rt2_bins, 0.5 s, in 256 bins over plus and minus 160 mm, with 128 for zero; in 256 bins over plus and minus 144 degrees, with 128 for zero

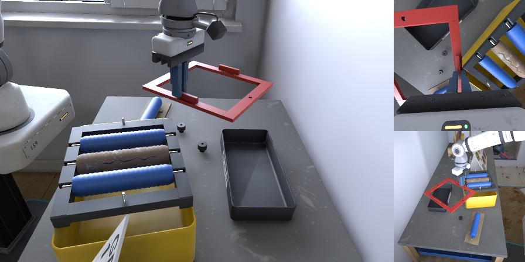R 596 -55 203, -2 -1 -100, -42 -91 1, 7. Camera 713 -589 482, -11 81 -58, 99 16 3

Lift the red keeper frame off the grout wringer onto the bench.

0 202 205 125 128 128 149 255
